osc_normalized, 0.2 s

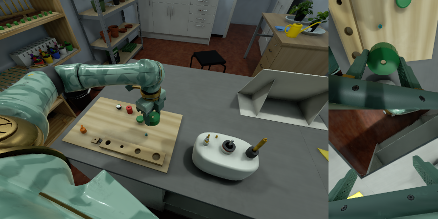R 305 -289 189, 0 0 -100, 0 100 0, 110. L 413 291 154, 0 1 -100, 100 -4 0, 55. Base. Head 35 47. Camera 141 46 597, 56 39 -74, 57 -82 0

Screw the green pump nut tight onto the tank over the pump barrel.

[0.000, 0.000, 0.000, 0.000, 0.000, 0.000, -1.00, 0.059, -0.281, 0.093, -0.007, -0.008, 0.157, 0.18, 0.000, 0.000, 0.000, 0.000, 0.000]
